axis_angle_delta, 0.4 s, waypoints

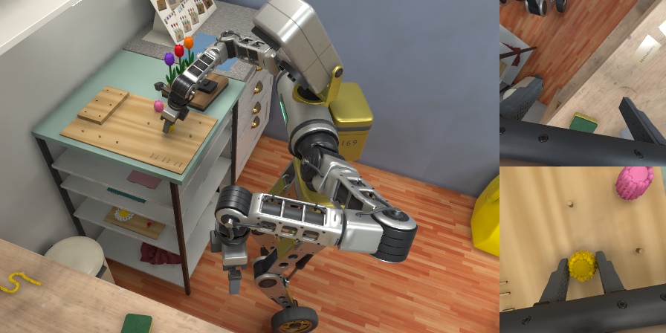R 456 -252 31, 30 -16 -94, -46 -89 0, 37. L 291 431 234, 0 0 -100, 0 100 0, 110. Base. Camera 342 889 1056, -11 -67 -74, -99 11 5

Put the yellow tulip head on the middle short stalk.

right position: 0.0 0.0 0.0; rotation: 0.75 0.18 -0.64 0.1; gripper: 3.4
base: 0.0 0.0 0.0
